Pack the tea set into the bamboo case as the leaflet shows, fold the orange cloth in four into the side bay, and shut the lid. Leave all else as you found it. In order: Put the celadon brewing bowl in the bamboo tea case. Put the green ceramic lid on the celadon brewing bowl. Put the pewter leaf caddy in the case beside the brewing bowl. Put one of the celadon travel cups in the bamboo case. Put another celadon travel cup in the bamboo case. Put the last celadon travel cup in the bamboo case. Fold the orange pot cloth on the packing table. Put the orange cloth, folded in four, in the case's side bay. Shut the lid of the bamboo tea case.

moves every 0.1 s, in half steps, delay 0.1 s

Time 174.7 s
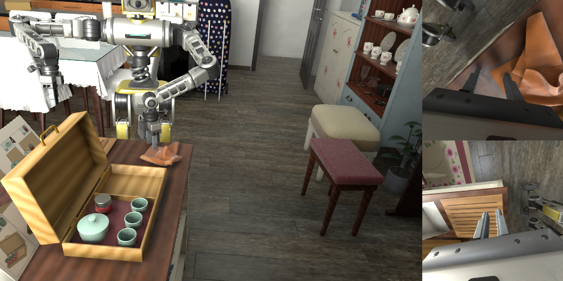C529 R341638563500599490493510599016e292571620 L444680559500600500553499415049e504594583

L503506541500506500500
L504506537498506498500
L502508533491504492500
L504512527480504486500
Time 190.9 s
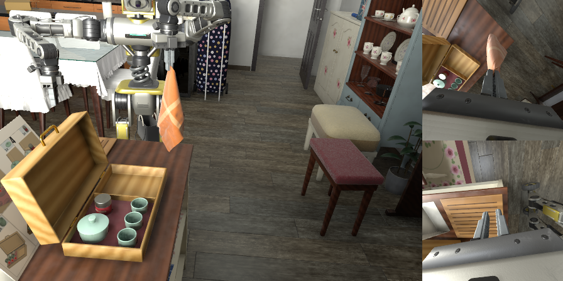C529 R341638563500599490493510599016e292571620 L466585537501600498588500548003e511540593

L503500494497424495500
L503500494497424495500
L505500495497426495500
L505500495497426495500
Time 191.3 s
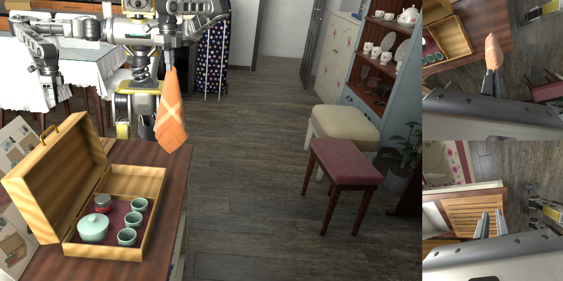C529 R341638563500599490493510599016e292571620 L467585536506600497542500591003e508536594

L505500495499424496500
L503498494499424496500
L505500495501424494500
L505500495501424494500
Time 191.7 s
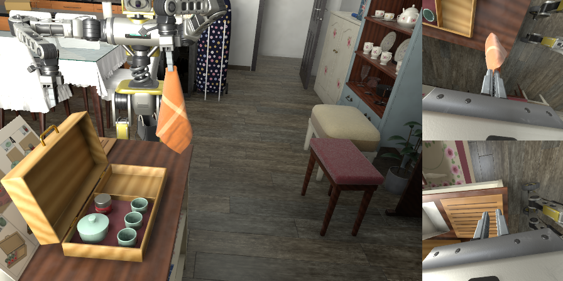C529 R341638563500599490493510599016e292571620 L468585535510600500495500600003e506535593

L503500494501424494500
L503500496501426494500e475492494
L503500496501434496500
L503500496500460498500
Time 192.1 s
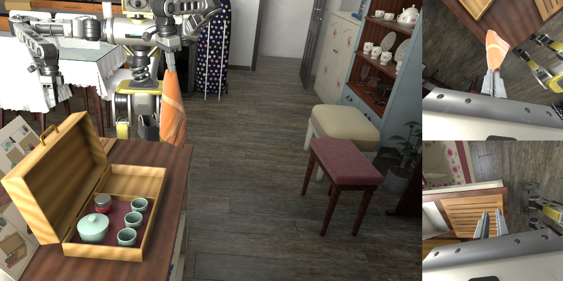C529 R341638563500599490493510599016e292571620 L469585534512599508443500582003e500533591

L500500498
hold
L500500500500500500500
hold
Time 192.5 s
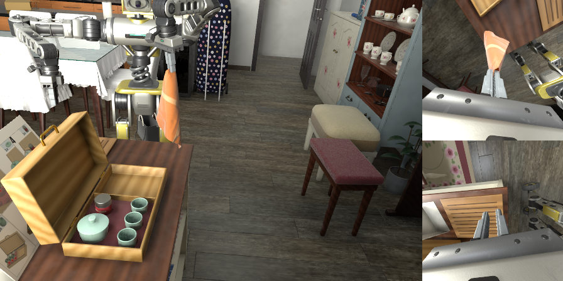C529 R341638563500599490493510599016e292571620 L469585534511599509434501575003e499533591

L500500500
hold
hold
hold
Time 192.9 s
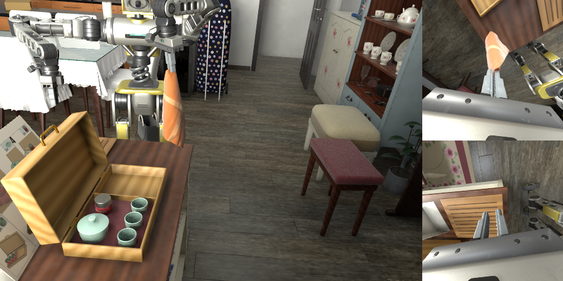C529 R341638563500599490493510599016e292571620 L469585534511599509434501575003e499533591

hold
hold
hold
hold
